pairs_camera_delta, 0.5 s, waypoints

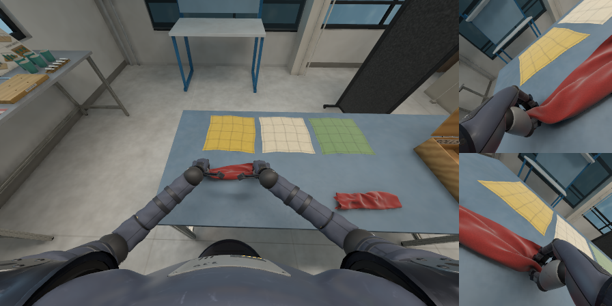R 132 110 785, 0 53 85, 2 -85 53, 3, tips 16 41 122, 21 58 124, 4 58 124, -13 55 122, -28 58 109. L -118 102 791, 0 53 85, -1 85 -53, 1, tips 16 -42 123, 21 -57 124, 4 -59 125, -12 -55 122, -27 -56 109. Base. Head 0 54. Camera 715, 0 -58 -81

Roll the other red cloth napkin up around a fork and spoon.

R: position x=+0 y=+0 z=+1 grip=-3 thumb thumb_x=+1 thumb_y=+11 thumb_z=-4 index index_x=-1 index_y=-7 index_z=-2 middle middle_x=+0 middle_y=-3 middle_z=-1 ring ring_x=+0 ring_y=+0 ring_z=+0 little little_x=+0 little_y=+0 little_z=+0 | L: position x=+0 y=+0 z=+0 grip=-1 thumb thumb_x=+1 thumb_y=-12 thumb_z=-5 index index_x=-1 index_y=+8 index_z=-2 middle middle_x=+0 middle_y=+4 middle_z=-1 ring ring_x=+0 ring_y=+1 ring_z=+0 little little_x=+0 little_y=+0 little_z=+0 | base forward=+0 left=+0 turn_left=+0.0 | head pan=-0.1 tilt=+0.0
